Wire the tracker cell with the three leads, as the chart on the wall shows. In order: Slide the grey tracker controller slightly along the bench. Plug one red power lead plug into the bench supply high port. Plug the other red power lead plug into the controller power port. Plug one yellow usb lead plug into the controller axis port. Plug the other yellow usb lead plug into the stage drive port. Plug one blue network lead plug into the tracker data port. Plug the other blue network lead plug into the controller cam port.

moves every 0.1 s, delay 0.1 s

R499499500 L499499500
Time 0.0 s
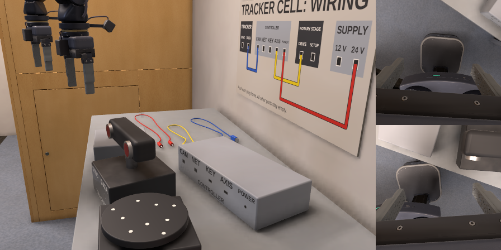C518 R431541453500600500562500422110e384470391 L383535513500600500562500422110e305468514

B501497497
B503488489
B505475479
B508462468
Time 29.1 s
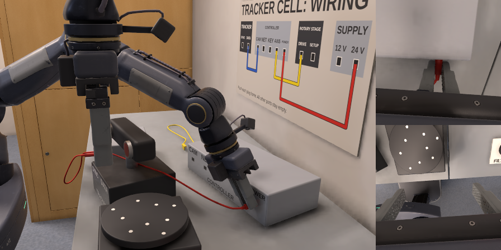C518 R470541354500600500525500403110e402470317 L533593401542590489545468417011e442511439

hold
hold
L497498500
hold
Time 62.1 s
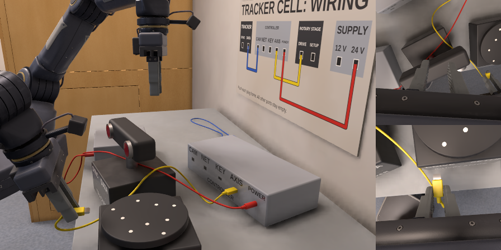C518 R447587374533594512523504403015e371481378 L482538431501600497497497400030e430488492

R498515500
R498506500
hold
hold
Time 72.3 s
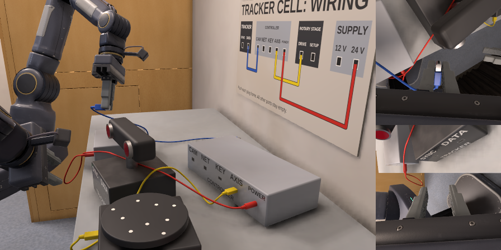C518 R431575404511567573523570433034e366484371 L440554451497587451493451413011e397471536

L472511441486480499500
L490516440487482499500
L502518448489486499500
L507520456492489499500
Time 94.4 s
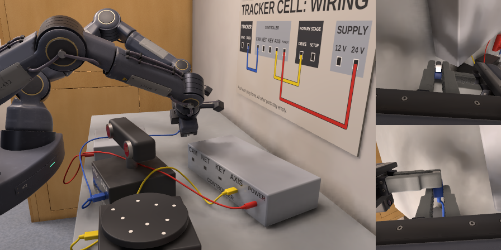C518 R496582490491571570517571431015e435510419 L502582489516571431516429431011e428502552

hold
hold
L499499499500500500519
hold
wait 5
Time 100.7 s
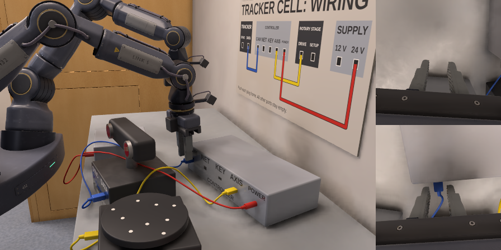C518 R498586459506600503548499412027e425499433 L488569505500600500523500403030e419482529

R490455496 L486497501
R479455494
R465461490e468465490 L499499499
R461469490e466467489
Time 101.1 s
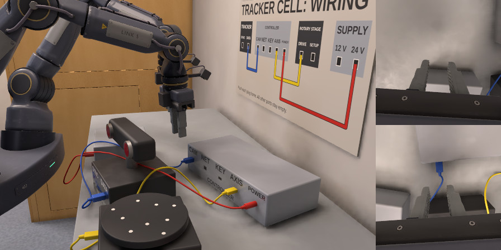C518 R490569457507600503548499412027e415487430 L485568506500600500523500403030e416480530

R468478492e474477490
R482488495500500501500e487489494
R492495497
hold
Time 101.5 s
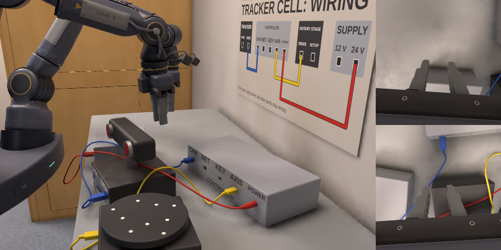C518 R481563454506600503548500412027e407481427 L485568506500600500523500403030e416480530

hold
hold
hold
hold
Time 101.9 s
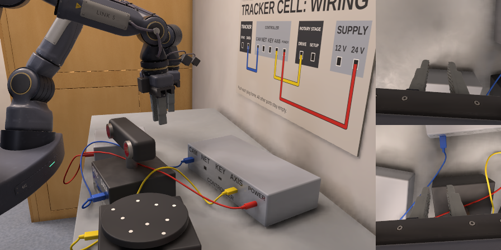C518 R481563454506600503548500412027e407481427 L485568506500600500523500403030e416480530

hold
hold
hold
hold
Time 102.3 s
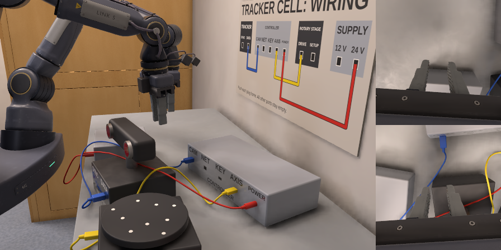C518 R481563454506600503548500412027e407481427 L485568506500600500523500403030e416480530

done
